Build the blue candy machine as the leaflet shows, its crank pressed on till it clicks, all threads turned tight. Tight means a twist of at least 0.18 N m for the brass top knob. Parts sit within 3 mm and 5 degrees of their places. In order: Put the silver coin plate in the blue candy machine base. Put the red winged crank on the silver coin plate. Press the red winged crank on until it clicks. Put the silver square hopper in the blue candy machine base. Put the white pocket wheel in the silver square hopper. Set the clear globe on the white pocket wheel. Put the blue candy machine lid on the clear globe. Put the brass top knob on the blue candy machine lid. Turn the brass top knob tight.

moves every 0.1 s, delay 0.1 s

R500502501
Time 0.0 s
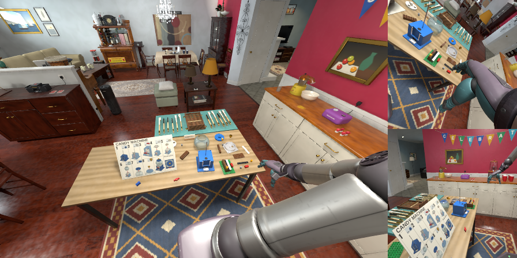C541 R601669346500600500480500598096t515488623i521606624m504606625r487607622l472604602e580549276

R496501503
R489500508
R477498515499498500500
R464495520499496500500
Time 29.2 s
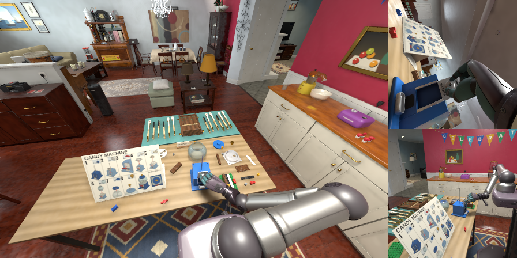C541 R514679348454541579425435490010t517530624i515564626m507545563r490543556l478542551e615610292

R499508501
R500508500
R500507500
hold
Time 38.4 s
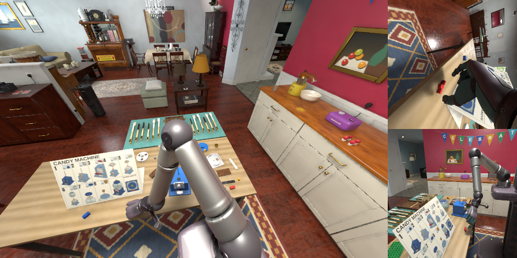C541 R424699312476586544413500451038t515510625i515583626m507543574r490541566l478539560e488573325

Re476484460
Re478487461
hold
hold
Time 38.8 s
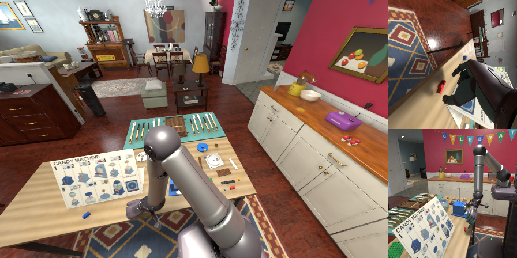C541 R424699312476586544413500451038t515510625i515583626m507543574r490541566l478539560e479569313

hold
hold
hold
R499507501
R498514504
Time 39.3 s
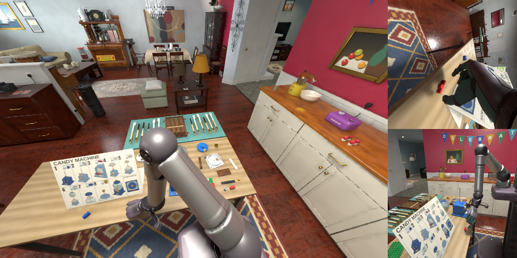C541 R424699312476586544413500451038t515510625i515583626m507543574r490541566l478539560e478568310

R496522507
R495526510
R495525510
R497520508
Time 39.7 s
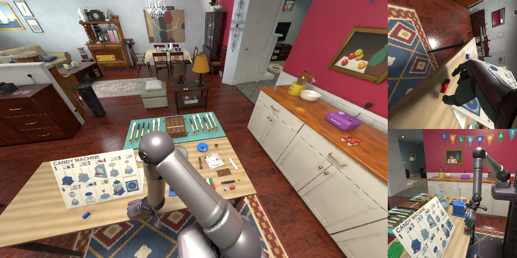C541 R422706314476586544413500452038t515510625i515583626m507543574r490541566l478539560e475574312

R499512504
hold
R500502500
Rt500503500i500496500
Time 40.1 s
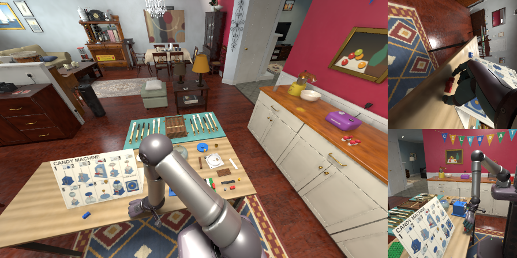C541 R421710316476586544413500451038t515510625i515583626m507543574r490541566l478539560e473578315

hold
Rt500503500i500496500
Rt500503500i500495500
Rt500503500i500495500
Rt500504500i500494500
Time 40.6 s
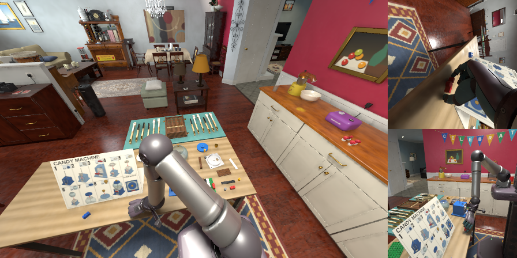C541 R421710316476586544413500451033t516513625i515579626m507543574r490541566l478539560e473579315

Rt500504500i500494500
Rt500504500i500494500
Rt500512498i501487497m500500499r500500499l501500499
Rt501526494i503475493m500500497r500500497l501500497
Rt503537489i505466487
